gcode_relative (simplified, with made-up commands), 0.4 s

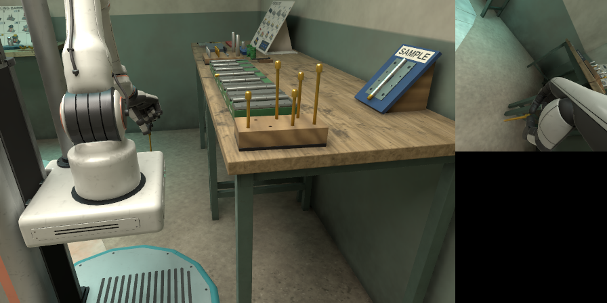R 118 541 627, 31 -5 -95, 15 99 0, 0, tips 25 52 155, 26 79 157, 9 62 96, -14 59 85, -30 57 77. Base. Camera 244 -710 1118, 13 89 -43, 99 -16 -2

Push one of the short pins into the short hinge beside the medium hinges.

G91 G1 X0.0 Y0.2 Z34.3 A0.0 B0.0 C0.0 S0.3
